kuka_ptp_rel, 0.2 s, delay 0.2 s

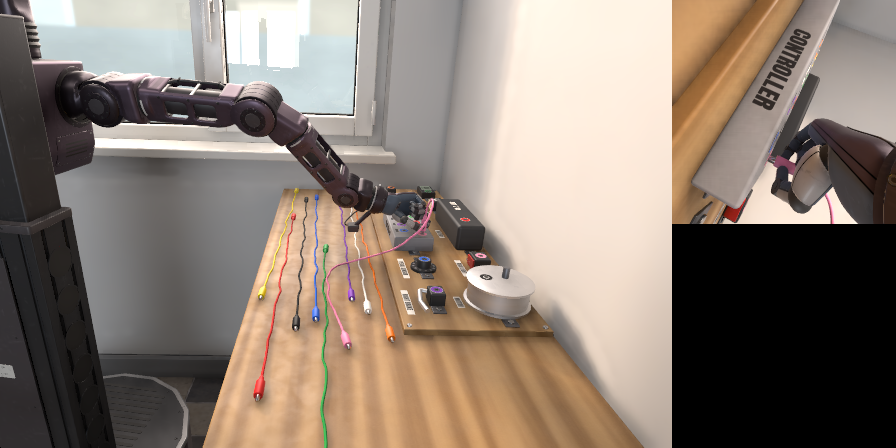R joints 11 94 -78 58 0 -36 81, 156 -838 64, -47 -80 -37, 86 -51 2, 1, tips 13 29 89, 15 47 93, 5 38 53, -9 36 47, -18 35 43. Torso joints 614. Base. Camera -790 -745 420, 93 11 -36, 14 -99 3

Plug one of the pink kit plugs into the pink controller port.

PTP_REL {A1 0.00, A2 -0.28, A3 0.02, A4 -0.30, A5 -0.08, A6 0.04, A7 0.03}
GRIP(0.0)
